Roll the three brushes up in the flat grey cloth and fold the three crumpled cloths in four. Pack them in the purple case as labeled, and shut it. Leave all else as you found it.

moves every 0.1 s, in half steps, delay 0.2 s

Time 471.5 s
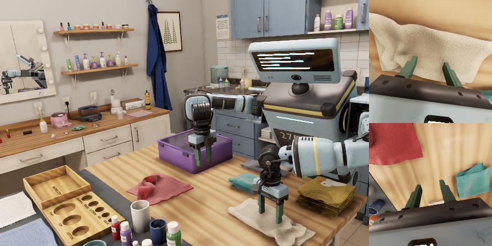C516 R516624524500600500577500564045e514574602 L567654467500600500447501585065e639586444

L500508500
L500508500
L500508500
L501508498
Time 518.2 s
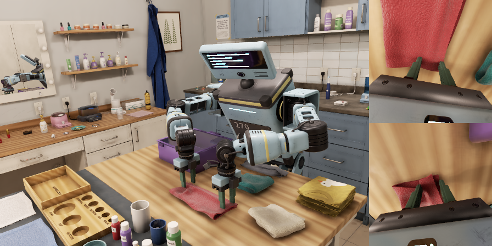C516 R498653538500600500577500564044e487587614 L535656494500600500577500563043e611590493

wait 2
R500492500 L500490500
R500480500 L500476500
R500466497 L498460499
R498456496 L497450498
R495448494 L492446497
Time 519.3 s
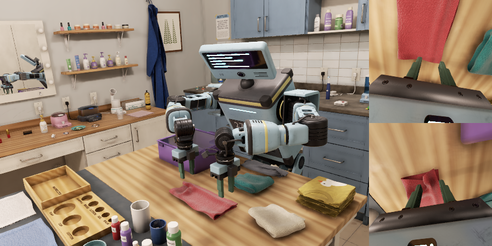C516 R497640537500600500577500564043e488580613 L533641493500600500577500564046e610584494

R494470495 L492470497
R497486498 L495484496
hold
hold
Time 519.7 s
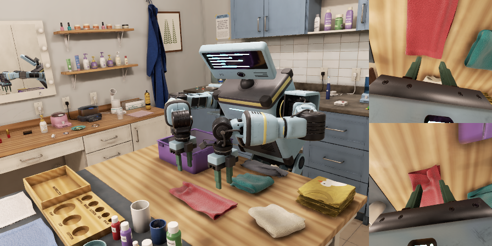C516 R496632535500600500577500564043e490577612 L531633492500600500577500564046e608581494

R500500500
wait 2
R498494506 L498502503500492500500
R493488512 L494504508500484500505
R488480521 L489508514499476502500
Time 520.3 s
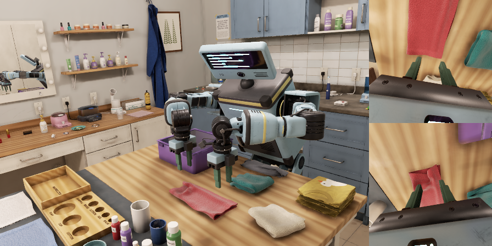C516 R496631535500600500577500564043e490577613 L531633492500600500577500564046e608581494

R484476528 L485510516499468502503
R482474529 L485510516500464500500
R482474529 L485510516500464500504
R484474531 L486510515500466500500
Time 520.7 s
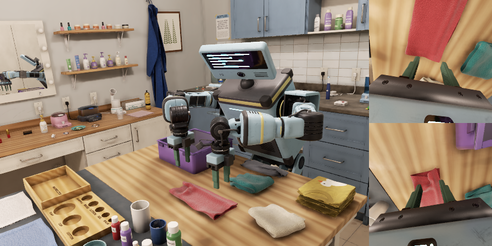C516 R493628539500600500577500564043e487575616 L529634494500600500565500576054e607581495

R484474531 L485510516502466501503e486498505
R484474531 L485510516502464501500e486498505
R485474529 L485508516500464500504e485498506
R484476531 L488510516500466500500
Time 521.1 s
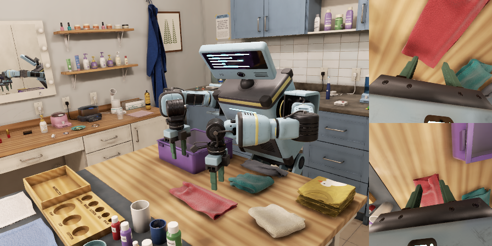C516 R490622546500600500577500564043e482572623 L526636498500600500543500590061e604582496

R483476535 L485510516500466500500
R484482541 L487516517500464500500
R484478543 L485514516500464500500
R482482549 L485514516500466500500
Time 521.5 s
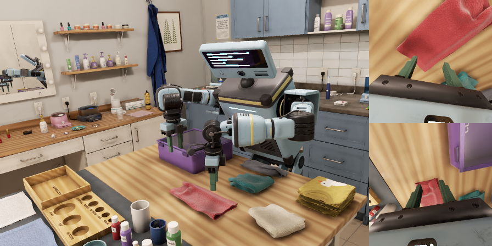C516 R486616554500600500577500564043e478568632 L522639502500600500514500599065e600583497

R482484552 L483516515500466500500
R483486555 L485516516502464501500
R483486558 L485516516502464501500e485500506
R485486559 L486516515500466500500
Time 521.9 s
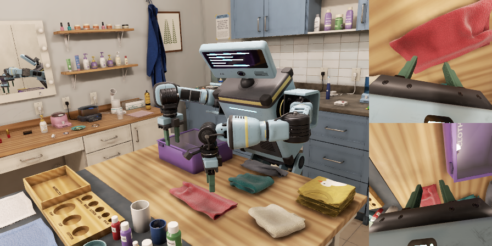C516 R483613563500600500577500564043e474567640 L520642505500600500491500600065e597584498

R483486558 L485516516500466500500
R482486559502500501500e491488554 L485516516500466500500
R482488559 L485518516500466500500
R483486558 L485518516500464500500
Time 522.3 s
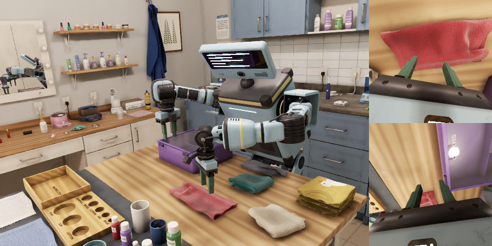C516 R479610575500600500577500564043e471566652 L516645508500600500465500594065e593585500

R484484556 L486516515500466500500
R487490546 L489514511500472500500
R490494533 L491510508502480501500e488498506
R495496516 L495504504502490501500
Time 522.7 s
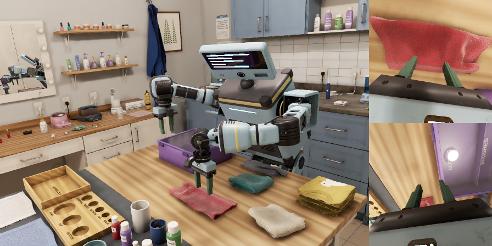C516 R476607588500600500577500564043e469565664 L513649512500600500442500582065e590587502

L499500502
R500500500
hold
hold
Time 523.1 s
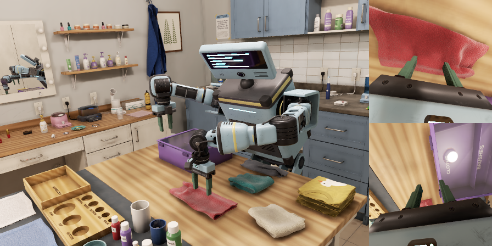C516 R474606593500600500577500564043e469565668 L512650513500600500435500576065e589587502

L501510498498498499500
L502518497498496499500
L501516498
hold
hold
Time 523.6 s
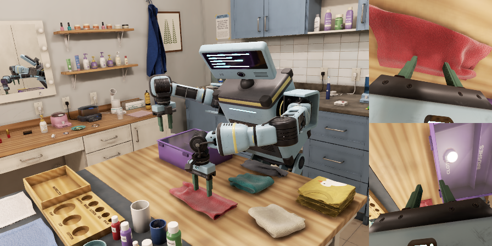C516 R474606593500600501577500564043e469565668 L512652513500600500434500575065e588588502

hold
L500502500
L500504500
L500508500
L500508500
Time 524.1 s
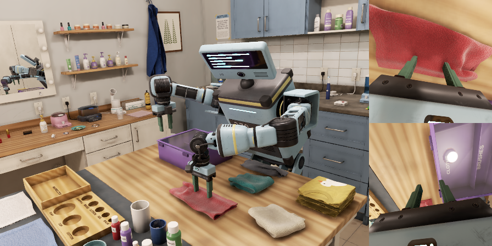C516 R474606593500600501577500564043e469565668 L512653512500600500434500575065e588588502

L500508500
L500508500
L500508500
L500506500
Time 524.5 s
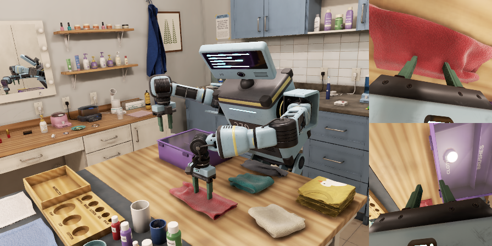C516 R474606593500600501577500564043e469565668 L512655512500600500434500575065e588589503

L500506500
L500508500
L498508499
L498508499
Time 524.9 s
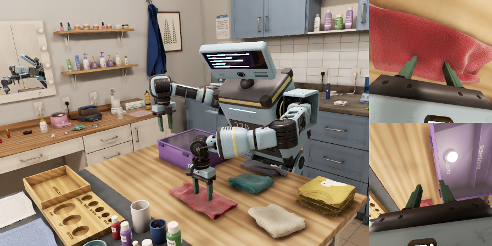C516 R474606593500600501577500564043e469565668 L512656512500600500434500575065e588590503

L500508500500500500493
hold
hold
hold
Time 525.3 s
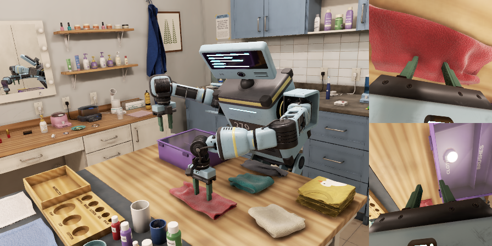C516 R474606593500600501577500564043e469565668 L512656512500600500434500575058e588590503

L501508498500500500492
hold
hold
hold
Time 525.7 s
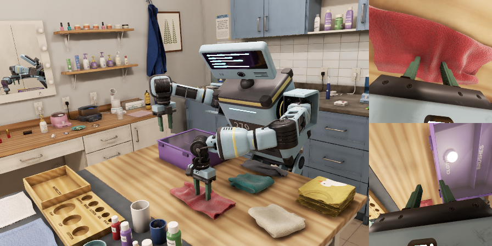C516 R474606593500600501577500564043e469565668 L512656512500600500434500575051e588590503

L501508498500500500492
hold
hold
hold
L500508500501500498492
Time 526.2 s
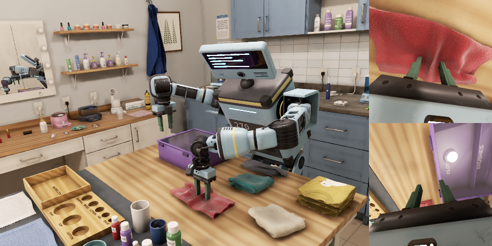C516 R474606593500600501577500564043e469565668 L512656512499600499434500575043e589590502

hold
hold
hold
L503508500498500499492
hold
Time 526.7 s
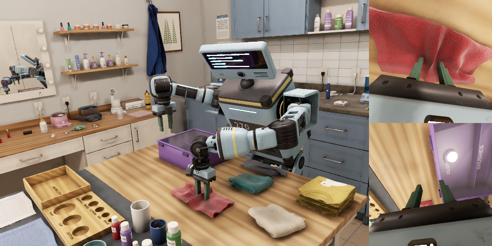C516 R474606593500600501577500564043e469565668 L512656512500600500434500575036e588590503

hold
hold
L502508501501500498492
hold
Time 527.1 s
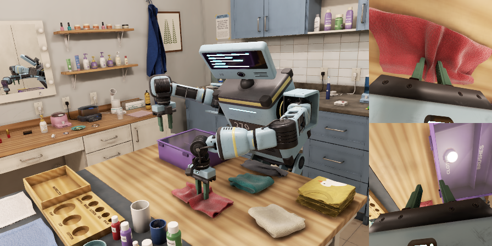C516 R474606593500600501577500564043e469565668 L512656512500600499434500575029e588590503

hold
hold
L503508500500500500490
L503508500500500500490
hold
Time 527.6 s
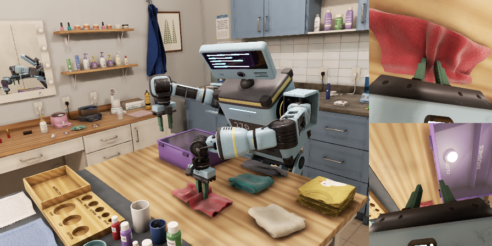C516 R474606593500600501577500564043e469565668 L512656512500600499434500575017e588590503

hold
L501510498501500498492
L501508498501500498492
L503508500500500497495
hold
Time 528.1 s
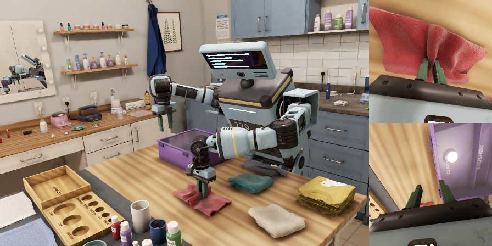C516 R474606593500600501577500564043e469565668 L512656512499600500433500575011e588590503

L502508501500500500494
L502508501500500500494
L503510500501500498495
L503508500501500498495
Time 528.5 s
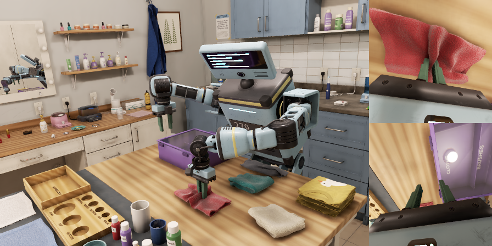C516 R474606593500600501577500564043e469565668 L512656512499600499433500575010e588590503

L503508500500500500495
hold
hold
L503510500500500497500
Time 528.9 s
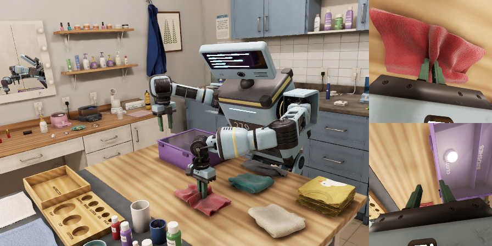C516 R474606593500600501577500564043e469565668 L512656512499600500433500575010e589590502

hold
L503508500
hold
hold
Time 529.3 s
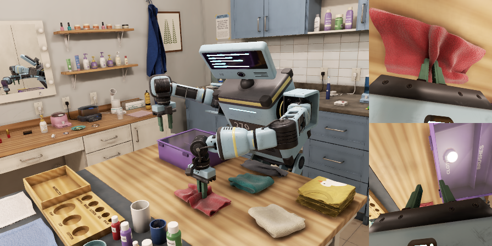C516 R474606593500600501577500564043e469565668 L512656512499600499433500575010e588590503

L501488498
L503474500
L503452500
L503432502501500498500
L502422504
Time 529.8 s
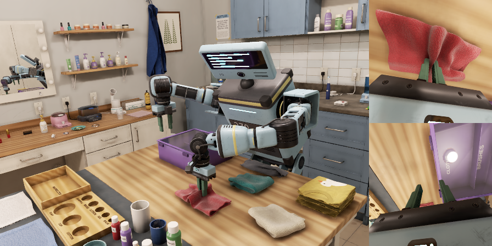C516 R474606593500600501577500564043e469565668 L512653512500600499433500575010e589589502

L501424506e503458502
L499426507
L499426512500502500500
L497430518
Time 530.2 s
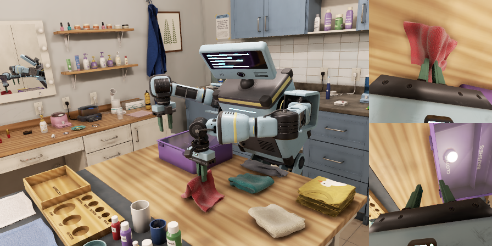C516 R474606593500600501577500564043e469565668 L513636513500600500433500575010e589582502

L496438525
L495452542501502498500
L494466556500504500500e483476515
L490486565e479484517
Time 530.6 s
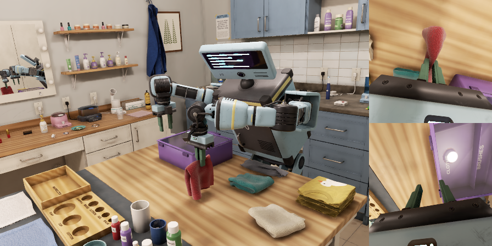C516 R474606593500600501577500564043e469565668 L512621519500600501434500575010e587574505

L490502565500502500500e474496518
L490514553e479502514
L491512538
L495512519
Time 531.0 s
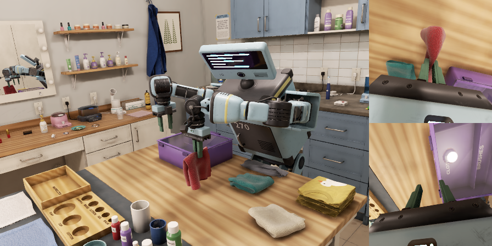C516 R474606593500600501577500564043e469565668 L510620532500600500435500576010e583572508

hold
L500500500
hold
hold
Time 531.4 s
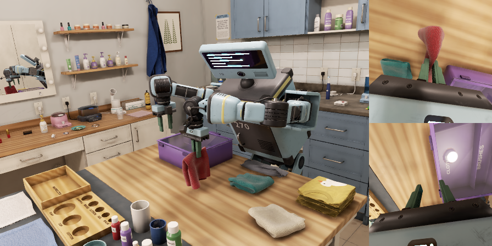C516 R474606593500600501577500564043e469565668 L509621535500600500435500576010e582572509

hold
hold
hold
hold
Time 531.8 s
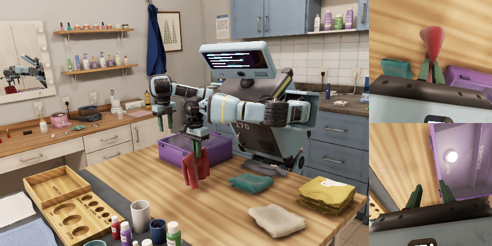C516 R474606593500600501577500564043e469565668 L509621535500600501435500576010e582572509

hold
hold
hold
hold
